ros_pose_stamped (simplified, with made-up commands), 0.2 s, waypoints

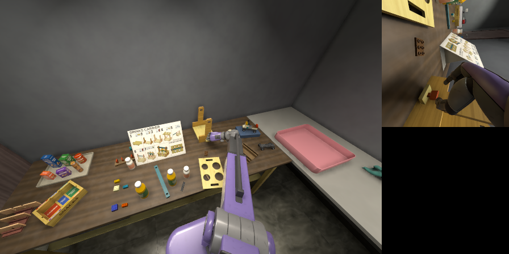R 696 -247 81, 73 4 -68, 2 100 8, 19, tips 15 21 122, 15 74 123, 7 35 84, -9 32 77, -18 32 68. Base. Camera 35 144 897, 70 -23 -67, -31 -95 0
pose: {position: {x: 0.6961, y: -0.2471, z: 0.0811}, orientation: {x: 0.025, y: 0.916, z: 0.035, w: 0.399}}
gripper: {position: 0.0189}
thumb: {thumb_x: 0.0151, thumb_y: 0.0208, thumb_z: 0.1220}
index: {index_x: 0.0152, index_y: 0.0740, index_z: 0.1229}
middle: {middle_x: 0.0067, middle_y: 0.0355, middle_z: 0.0843}
ring: {ring_x: -0.0088, ring_y: 0.0317, ring_z: 0.0772}
little: {little_x: -0.0181, little_y: 0.0324, little_z: 0.0684}
base: {forward: 0.0000, left: 0.0000, turn_left: 0.000}

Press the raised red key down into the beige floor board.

pose: {position: {x: 0.6977, y: -0.2498, z: 0.0836}, orientation: {x: 0.021, y: 0.915, z: 0.033, w: 0.402}}
gripper: {position: 0.0187}
thumb: {thumb_x: 0.0152, thumb_y: 0.0211, thumb_z: 0.1220}
index: {index_x: 0.0151, index_y: 0.0738, index_z: 0.1229}
middle: {middle_x: 0.0067, middle_y: 0.0362, middle_z: 0.0863}
ring: {ring_x: -0.0088, ring_y: 0.0316, ring_z: 0.0777}
little: {little_x: -0.0180, little_y: 0.0328, little_z: 0.0699}
base: {forward: 0.0003, left: 0.0005, turn_left: 0.000}
